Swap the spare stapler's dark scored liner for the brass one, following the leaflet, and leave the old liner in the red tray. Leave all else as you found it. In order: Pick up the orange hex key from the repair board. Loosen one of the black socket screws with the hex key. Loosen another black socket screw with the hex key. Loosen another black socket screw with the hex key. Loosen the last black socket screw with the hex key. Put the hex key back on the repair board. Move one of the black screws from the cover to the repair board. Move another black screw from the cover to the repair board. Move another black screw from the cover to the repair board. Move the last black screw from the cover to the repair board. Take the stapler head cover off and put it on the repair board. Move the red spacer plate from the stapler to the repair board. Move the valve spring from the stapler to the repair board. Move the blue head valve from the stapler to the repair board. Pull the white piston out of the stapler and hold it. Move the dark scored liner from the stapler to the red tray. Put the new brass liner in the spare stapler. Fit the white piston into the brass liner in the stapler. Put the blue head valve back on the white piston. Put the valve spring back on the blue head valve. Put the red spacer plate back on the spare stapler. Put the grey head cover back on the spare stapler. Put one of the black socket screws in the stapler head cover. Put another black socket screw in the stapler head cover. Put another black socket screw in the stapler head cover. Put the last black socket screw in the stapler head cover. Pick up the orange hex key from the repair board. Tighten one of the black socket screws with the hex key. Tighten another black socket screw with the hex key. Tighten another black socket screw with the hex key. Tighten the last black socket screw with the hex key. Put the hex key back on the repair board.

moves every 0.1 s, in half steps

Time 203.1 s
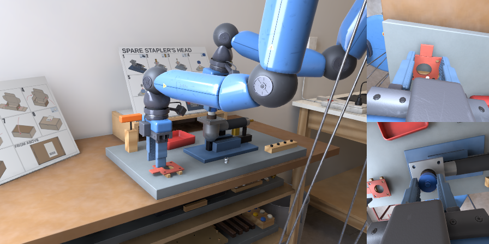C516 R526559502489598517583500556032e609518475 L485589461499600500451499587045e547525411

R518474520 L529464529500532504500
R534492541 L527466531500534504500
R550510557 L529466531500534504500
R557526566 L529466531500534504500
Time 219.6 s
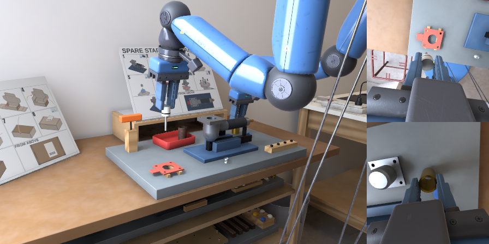C516 R556584558489598516583500555031e618518492 L490550459489598517583500555023e554525405

R482438468
R474430446502500504500
R464430427503500506500
R459436418501500506500
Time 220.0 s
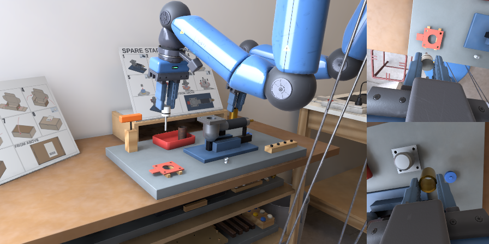C516 R550570547486597518583502555031e620520486 L490550460489598516583500555023e554525405

R457442414499500506500
R455450412499500506500
R453454413501500506500
R454458410501500506500
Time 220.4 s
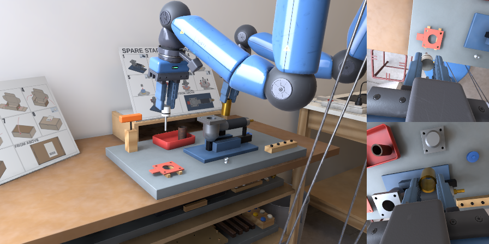C516 R540558528481596519583505555031e619521480 L490550459489598517583500555023e554525405

R454460406501500506500
R452468407501500506500
R455478412501500506500
R467496435
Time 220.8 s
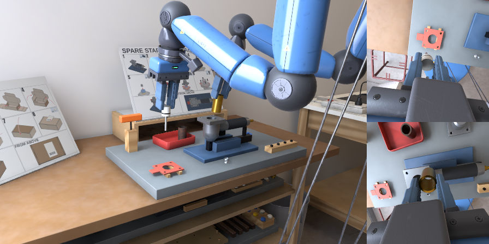C516 R530551507477595520583508555031e616521475 L490550459489598517583500555023e554525405

R480512460498498502500
R490514483
R498508496500500502500
R502504500
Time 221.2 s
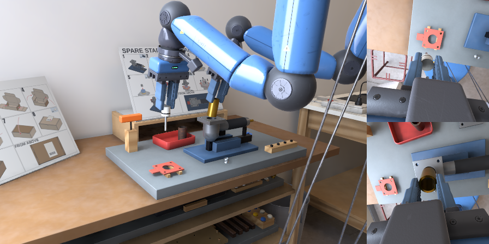C516 R527553502476595519583510555031e616521473 L490550459489598517583500555023e554525405

hold
hold
hold
R500502500
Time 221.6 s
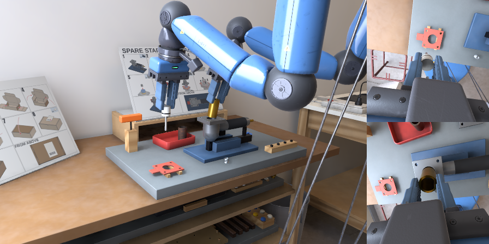C516 R528554502476595519583510555031e616521473 L490550459489598517583500555023e554525405

R500506502
R500506502
R502504500
R504504498
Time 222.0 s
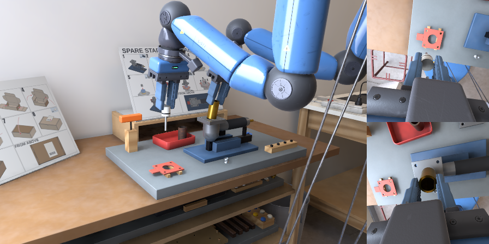C516 R527555502476595519583510555031e616521473 L490550459489598517583500555023e554525405

R502506498500500496500
R500508500499500494500
R500510500497500494500
R500510500497500494500
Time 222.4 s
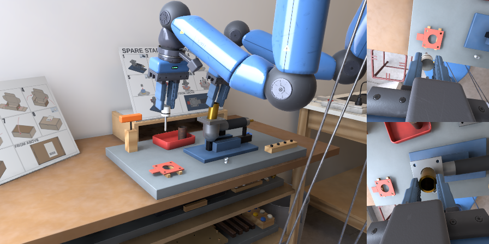C516 R527557502479596518583508555031e615521474 L490550459489598517583500555023e554525405

R500510500499500492500
R500508500499500492500
R500508500499500492500
R498508500497500492500
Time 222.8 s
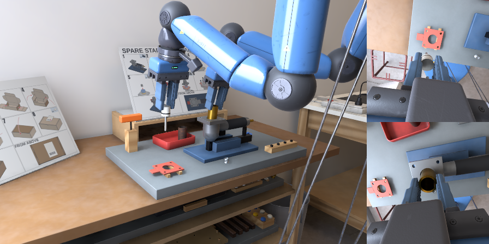C516 R527559502484597518583504555031e612520474 L490550459489598517583500555023e554525405

R498508502497500492500
R498508502499500494500
R498508500500500496500
R498508500
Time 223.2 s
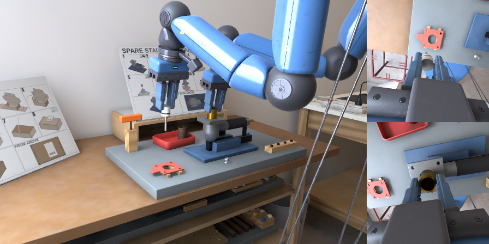C516 R526561502488598516583501555031e609519475 L490550459489598517583500555023e554525405

R500510500500500498500
R500510500
R500510500
R500510500
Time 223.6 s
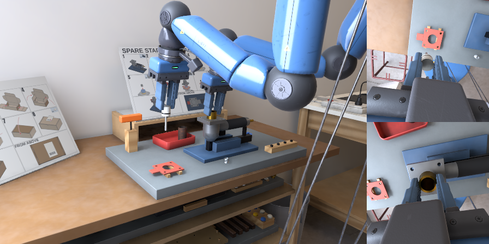C516 R526564502489598516583500555031e609518475 L490550459489598517583500555023e554525405

R500510500
R500508500
R500506500
R500504500
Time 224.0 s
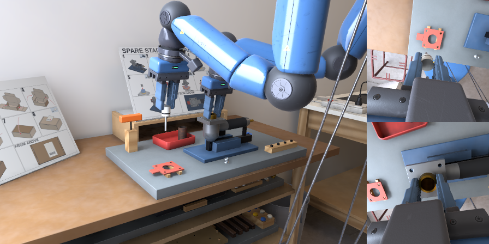C516 R526566502489598516583500555031e609518475 L490550459489598517583500555023e554525405

hold
hold
R502502500500500500519
hold
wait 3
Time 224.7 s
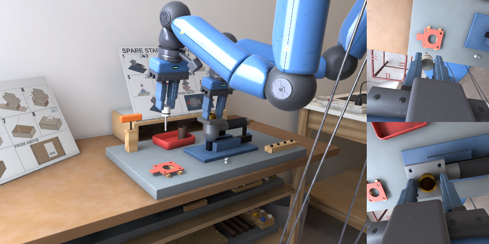C516 R526567502489598516583500555049e609519475 L490550459489598517583500555023e554525405

hold
R500494500
R500484500
R502474502 L507496507
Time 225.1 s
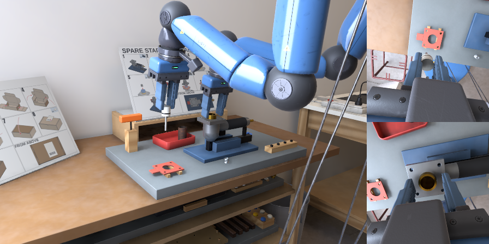C516 R526564503489598516583500555050e609519475 L490549460489598517583500555023e554525405

R509468511 L521490524500500502500
R521474526 L537486544502500502500
R541490546 L551484563504500502500
R555508561 L560486574506500503500
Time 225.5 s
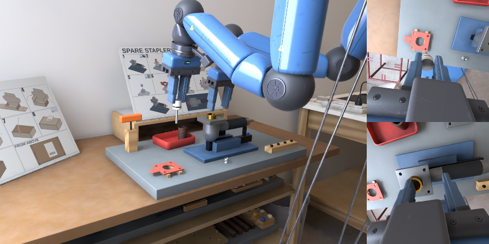C516 R532560510489598516583500555050e612519476 L499547471487597518583501555023e554525406

R560522568 L565488580506500503500
R562530572 L565490580506500503500
R560536570 L563492578506500501500
R557540566 L563496578508502501500
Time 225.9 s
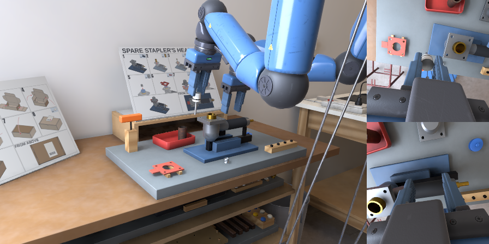C516 R544567524489598516583500555050e621522478 L511545486485596522583501556023e552525410

R557542566 L562500576506502501500
R557546566 L558502570506500501500
R557550564502500500500 L544508556504500502500
R555552561 L528518535
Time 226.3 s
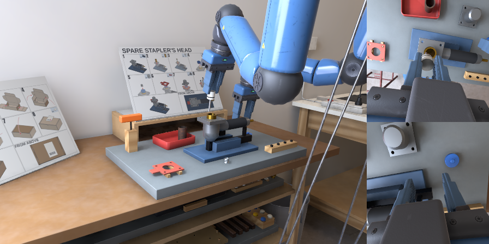C516 R559579541489598516583500555050e626523480 L524546502483595525583500555023e551524416

R550556557 L512526515502500500500
R543554550 L502534502
R530546533 L500536498
R516534516 L498534498
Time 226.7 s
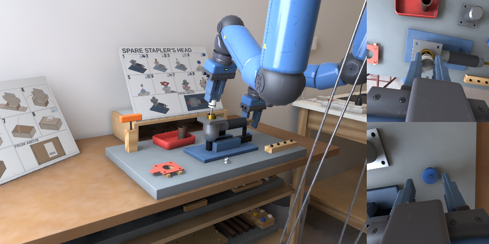C516 R567590550489598516583500555050e628523483 L525554503483595526583500555023e552525415

R505516508 L500530498
L500522500
R500500500 L500510500
hold
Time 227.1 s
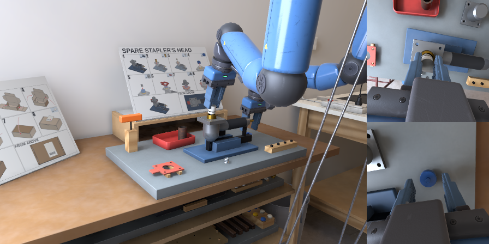C516 R567591551489598516583500555050e627522483 L525558503483595526583500555023e552525413

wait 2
L500500500
R500498500
L500500502502500500500
L500500504
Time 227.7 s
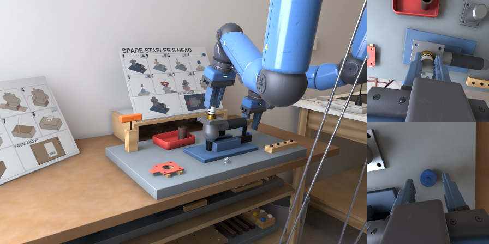C516 R567591551489598516583500555050e628522483 L525558504483595527583499555023e552525413

L500504502
L500506500
L502504496
L502502496498500498500
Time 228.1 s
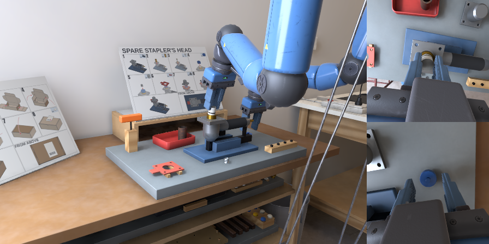C516 R567591551489598516583500555050e627522483 L525559503483595527583499555023e552525412

L502504498494500497500
L500508502491500493500
L498510504489500493500
L498510502489500493500
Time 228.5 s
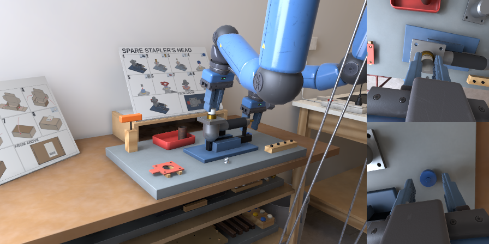C516 R567591551489598516583500555050e627522483 L525561504488597520583499555023e551524416

L498510502491500495500
L500510500
L500508500
L500506500
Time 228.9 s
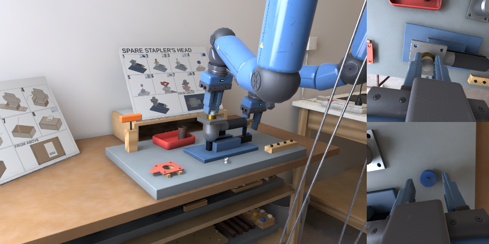C516 R567591551489598516583500555050e627522483 L525563504489598517583499555023e551524418

hold
hold
R500514500
R500526500
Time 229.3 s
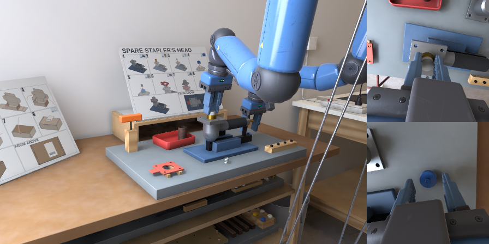C516 R567593551489598516583500555050e627522483 L525563504489598517583499555023e551524418

R500526498
R500520498
R500512500
R500504500
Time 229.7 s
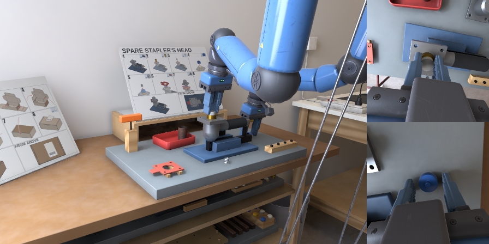C516 R567597550489598517583500555050e627522484 L525563504489598517583499555023e551524418

hold
R502500500500500500460
R500500500500500500460
R500500500500500500460
hold
R500498500500500500460
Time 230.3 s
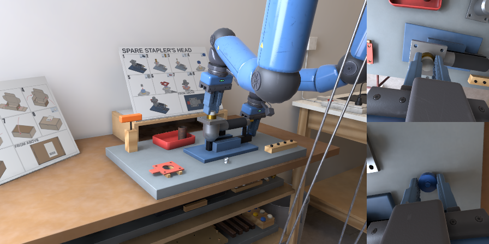C516 R567597550489598517583500555032e627522484 L525563504489598517583499555023e551524418

R500498500500500500467
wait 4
L500500500500500500517
hold
hold
hold
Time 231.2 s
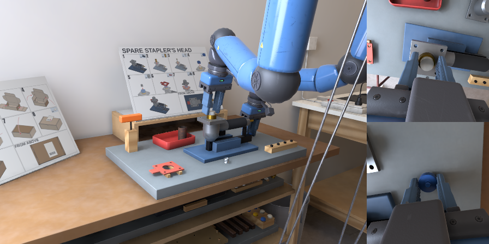C516 R567597551489598517583500555032e627522484 L525563504489598517583499555040e551524418

hold
hold
L500494500
L500482500
